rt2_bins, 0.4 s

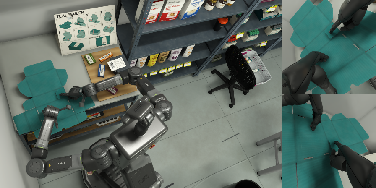R 466 79 873, -5 -3 -100, 84 54 -6, 0, tips 25 84 87, 26 143 97, 5 40 64, -10 38 58, -21 37 54. L 424 262 893, -29 8 -95, -93 23 30, 96, tips 13 31 113, 21 -106 124, 4 -99 126, -13 -107 122, -28 -104 102. Base. Camera -145 512 2620, 20 -42 -88, -62 -75 22

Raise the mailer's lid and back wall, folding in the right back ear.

0 96 79 169 123 135 160 255 128 128 128 129 131 125 128 128 128 128 128 128 128 128 128 128 127 128 128 128 128 0 128 128 128 128 128 128 128 128 128 128 128 128 128 128 128 128 128 128
